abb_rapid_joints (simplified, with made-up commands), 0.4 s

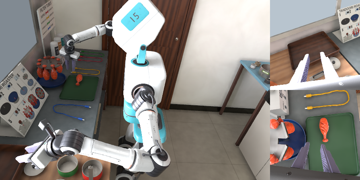R joints 118 42 -125 85 -83 82 -40, 547 -355 986, 9 -25 -96, -97 21 -15, 35. L joints 115 100 -93 98 -74 62 -21, 494 517 1127, 76 -24 -60, -30 -95 0, 35. Torso joints 362. Base. Camera 161 998 1793, -7 -81 -58, -100 1 10
T_ROB_R: MoveAbsJ [118.3,42.4,-124.7,84.7,-82.9,82.0,-40.4], v10, fine, tool0;
T_ROB_R: g_MoveTo 35.5;
T_ROB_L: MoveAbsJ [115.1,99.9,-93.1,98.2,-73.9,61.8,-20.6], v10, fine, tool0;
T_ROB_L: g_MoveTo 35.2;
Set_torso [361.6];
Set_base [0.0,0.0,0.0];

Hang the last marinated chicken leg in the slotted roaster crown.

T_ROB_R: MoveAbsJ [112.9,35.0,-127.0,87.2,-92.3,88.6,-36.3], v100, fine, tool0;
T_ROB_L: MoveAbsJ [115.1,99.9,-93.1,98.1,-73.8,61.8,-20.6], v10, fine, tool0;
